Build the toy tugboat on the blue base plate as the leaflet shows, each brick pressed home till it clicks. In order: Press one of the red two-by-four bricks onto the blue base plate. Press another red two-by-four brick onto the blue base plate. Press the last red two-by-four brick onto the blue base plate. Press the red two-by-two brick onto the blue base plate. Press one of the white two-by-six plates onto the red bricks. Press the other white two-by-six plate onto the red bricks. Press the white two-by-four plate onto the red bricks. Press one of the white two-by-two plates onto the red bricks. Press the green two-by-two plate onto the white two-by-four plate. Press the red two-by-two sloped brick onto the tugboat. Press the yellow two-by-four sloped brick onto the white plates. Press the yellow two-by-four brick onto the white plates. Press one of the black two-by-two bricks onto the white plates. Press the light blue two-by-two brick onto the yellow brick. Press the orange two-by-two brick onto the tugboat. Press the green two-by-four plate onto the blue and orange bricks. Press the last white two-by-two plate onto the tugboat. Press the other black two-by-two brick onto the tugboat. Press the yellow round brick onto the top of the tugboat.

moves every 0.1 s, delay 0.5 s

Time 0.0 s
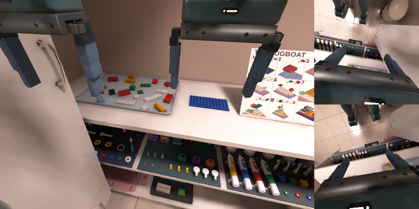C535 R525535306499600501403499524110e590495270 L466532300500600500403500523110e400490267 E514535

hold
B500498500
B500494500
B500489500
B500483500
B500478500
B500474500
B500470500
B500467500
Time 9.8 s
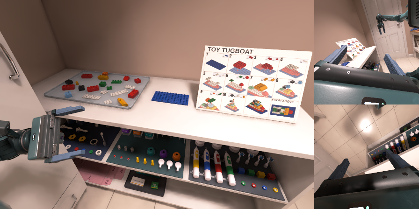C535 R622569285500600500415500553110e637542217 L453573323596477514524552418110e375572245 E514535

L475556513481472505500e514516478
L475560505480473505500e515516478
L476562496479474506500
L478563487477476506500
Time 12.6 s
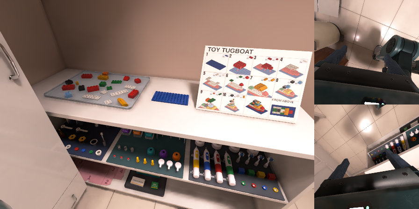C535 R622569285500600500415500553110e637542217 L441677272488599504599512490110e419603202 E514535

B503501507
B506501514
B509501521
B513502528
B516503534
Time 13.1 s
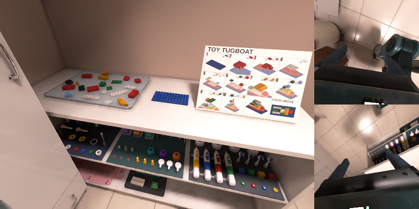C535 R622569285500600500415500553110e637542217 L441677271488599503599512490110e419603202 E514535

B518503540
B521503547
B523504553
B526505558
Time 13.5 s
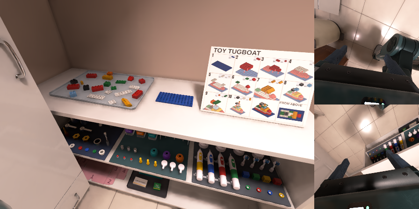C535 R622569285500600500415500553110e637542217 L441677271488599504599512490110e419603202 E514535

B528506563
B530506567
B532506571
B533506575
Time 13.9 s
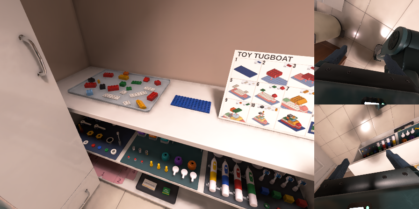C535 R622569285500600500415500553110e637542217 L441677272488599504599512490110e419603202 E514535

B534507578
B535507580
B537508582
B537508584
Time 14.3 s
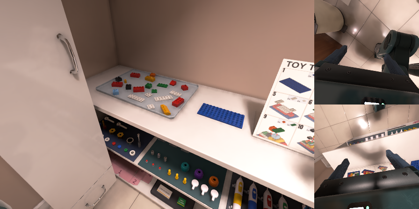C535 R622569285500600500415500553110e637542217 L441677271488599504599512490110e419603202 E514535

B537508585
B537508585
B538508584
B537507583
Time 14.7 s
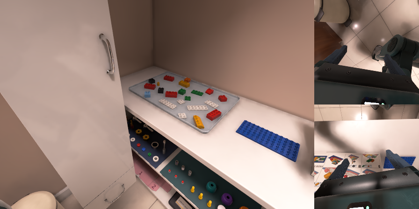C535 R622569285500600500415500553110e638542223 L441677271488599504599512490110e420603201 E514535

B536507582
B535507580
B534507576
B533507573
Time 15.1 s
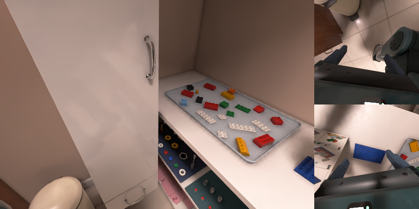C535 R622569285500600500415500553110e637542217 L441677271488599504599512490110e419603202 E514535

B531506569
B528505566
B526505561
B525505556
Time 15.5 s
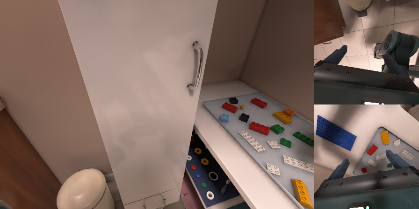C535 R622569285500600500415500553110e637542217 L441677271488599503599512490110e419603202 E514535

B523504550
B520503544
B517503538
B514502532
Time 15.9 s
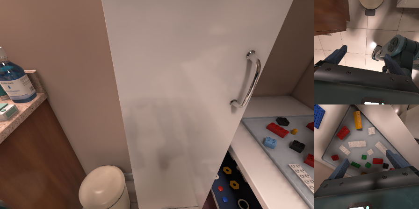C535 R622569285500600500415500553110e637542217 L441677271488599503599512490110e419603201 E514535

B511502525
B508501518
B505501511
B502500505
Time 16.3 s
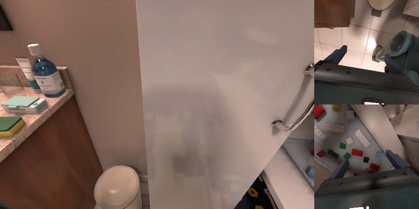C535 R622569285500600500415500553110e637542217 L441677271488599503599512490110e419603201 E514535

hold
hold
hold
hold
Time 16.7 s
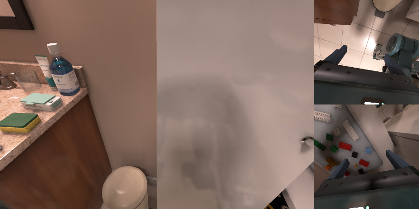C535 R622569285500600500415500553110e637542217 L441677271488599503599512490110e419603202 E514535

E493500
E472500
E440501
E407501
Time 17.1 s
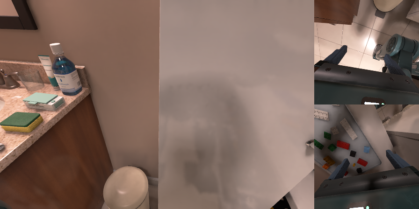C535 R622569285500600500415500553110e637542217 L441677271488599503599512490110e419603202 E514535

E379501
E361502
E355502
E363502
E383501
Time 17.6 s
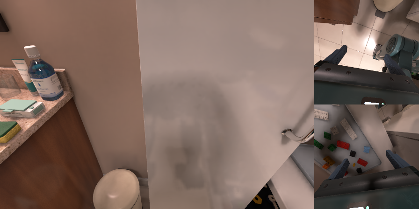C535 R616569296500600500410500544110e638542230 L437677265488599502599512500110e422603193 E508535

E413501
E449500
hold
hold
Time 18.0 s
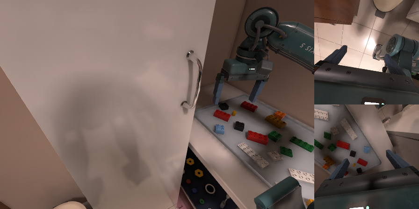C535 R563569346500600500400500490110e616542301 L427677225489599496584512553110e452603156 E476536

hold
hold
hold
hold
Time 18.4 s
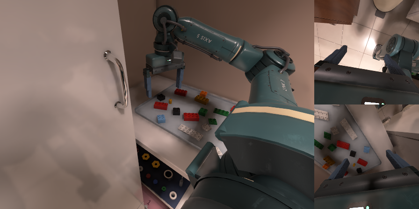C535 R507569360500600500414500449110e574542342 L436677192492599491554512583110e488603141 E451536

R505506512500506500460
R510512525500511500460
R513516533500515500460
R513517537501517500464
R514517538501517500500
R515517538500517500500
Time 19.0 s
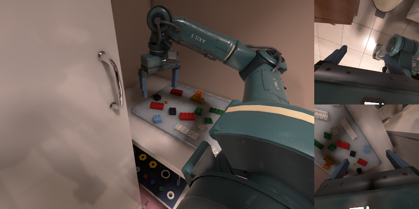C535 R505569360500600500415500447110e572542344 L437677191492599491552512584110e489603141 E450536

R515518538500517500500
R514518538501518500500
R514517538501518500500
R514517538501517499500
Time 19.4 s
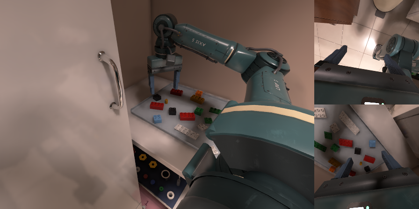C535 R509575373500600500406500466081e574543343 L437677191492599491552512584110e489603141 E450536

R514517538501517499500
R514517538501517500500
R514517539501517500500
R514516539501517500500
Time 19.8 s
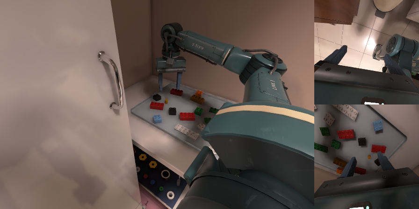C535 R516583389500600499400500492063e573544344 L437677191492599491552512584110e489603141 E450536

R512514536501516500500e469498510 Le500500500
R511511531501514500500
R506505519501508500500
hold
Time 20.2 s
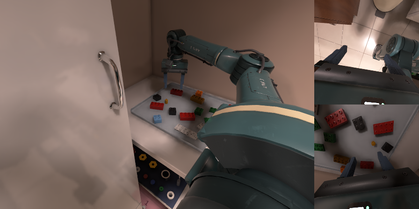C535 R522590406500600499402500518063e567545347 L437677191492599491552512584110e489603141 E450536

hold
hold
R500508501
R501516502500499500500
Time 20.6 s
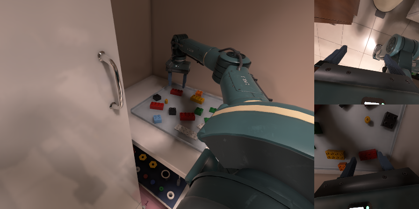C535 R528596421500600499409500541063e554545351 L437677191492599491552512584110e489603141 E450536

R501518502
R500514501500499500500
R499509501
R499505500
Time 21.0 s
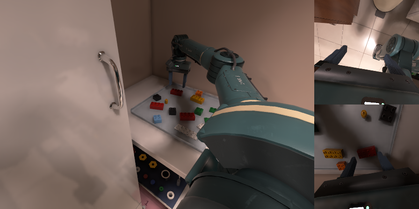C535 R528597423500600500409500542063e551545351 L437677191492599491552512584110e489603141 E450536

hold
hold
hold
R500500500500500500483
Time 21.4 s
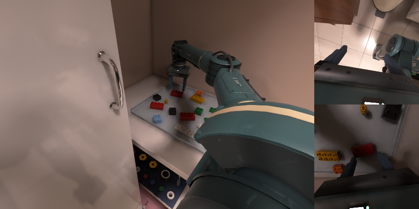C535 R529604423500600500409500541063e550548352 L437677191492599491552512584110e489603141 E450536

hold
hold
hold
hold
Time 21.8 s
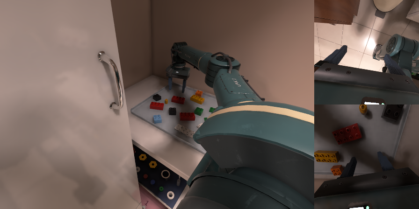C535 R528605423500600500409500541063e550548352 L437677191492599491552512584110e489603141 E450536

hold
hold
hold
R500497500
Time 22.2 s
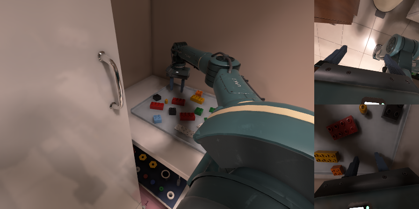C535 R528605423500600500409500541046e550548352 L437677191492599491552512584110e489603141 E450536

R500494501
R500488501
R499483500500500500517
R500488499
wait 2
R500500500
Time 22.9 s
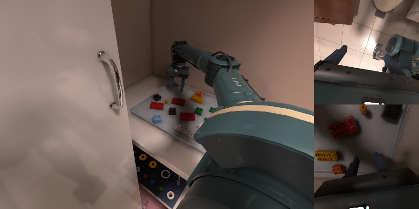C535 R529603424500600500409500541046e550548352 L437677191492599491552512584110e489603141 E450536

hold
hold
hold
R500497488500498500500
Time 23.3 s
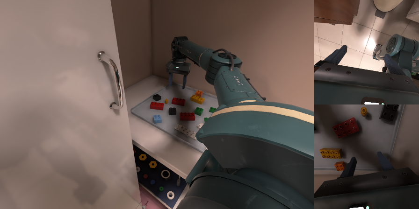C535 R529599424500600500409500541063e550546352 L437677191492599491552512584110e489603141 E450536

R500494475500497500500
R501495464500496500500
R500499458500494500500
R500504460500494500500
R500507467499496500500
R500506480499498501500
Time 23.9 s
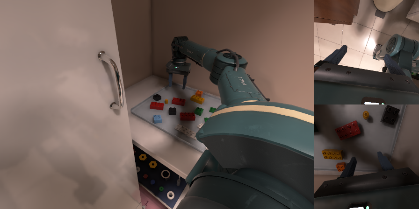C535 R528599422500600500408500540063e554546351 L437677191492599491552512584110e490603141 E450536

hold
hold
hold
R500506500
